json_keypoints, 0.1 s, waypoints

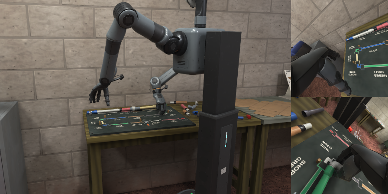R 396 -31 31, 13 -5 -99, -93 34 -14, 24, tips 17 24 123, 25 65 125, 6 65 125, -14 43 56. L 385 452 180, 0 1 -100, -99 -13 0, 96, tips 17 13 122, 29 -106 123, 6 -107 125, -18 -107 121. Base. Camera -881 1126 543, 76 -61 -23, -62 -78 0
{"right": {"points": [379.4, -24.6, 149.9, 416.1, -38.4, 34.4, 375.0, -23.4, 28.0], "thumb": [16.7, 24.3, 123.5], "index": [25.1, 64.8, 125.1], "middle": [5.6, 65.2, 124.8], "ring": [-13.6, 43.2, 55.9]}, "left": {"points": [385.0, 451.1, 300.4, 327.7, 444.0, 180.3, 442.7, 459.6, 180.6], "thumb": [16.9, 12.7, 122.0], "index": [29.1, -106.0, 123.5], "middle": [5.6, -106.9, 124.6], "ring": [-18.0, -107.0, 121.0]}, "base": [0.0, 0.0, 0.000]}

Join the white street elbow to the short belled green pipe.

{"right": {"points": [378.1, -24.0, 149.9, 427.1, -42.2, 36.1, 360.4, -18.1, 26.0], "thumb": [16.7, 11.2, 123.5], "index": [27.2, 84.9, 123.7], "middle": [5.6, 80.7, 124.6], "ring": [-13.6, 39.9, 62.3]}, "left": {"points": [385.4, 450.9, 300.3, 327.8, 444.0, 180.3, 442.8, 459.6, 180.3]}, "base": [0.2, 0.0, 0.000]}
